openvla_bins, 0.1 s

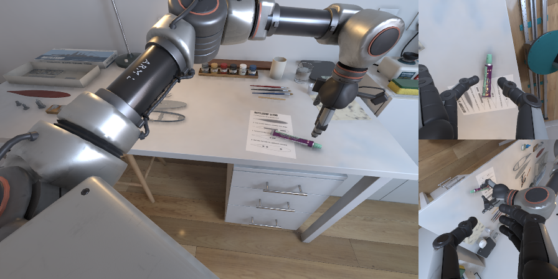R 440 -119 316, -55 23 80, -64 -74 -23, 40, tips 0 -30 145, 23 28 146, 0 28 146, -23 28 146. L 309 -38 521, 0 70 72, -50 62 -60, 33, tips 0 26 145, 23 -102 129, 0 -25 147, -23 -102 129. Camera 425, 0 -70 -71

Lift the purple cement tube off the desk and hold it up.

128 128 128 128 128 128 81 128 128 128 128 128 128 128 128 128 128 128 128 128 137 136 126 128 126 68 128 128 128 128 128 128 128 128 128 128 128 128
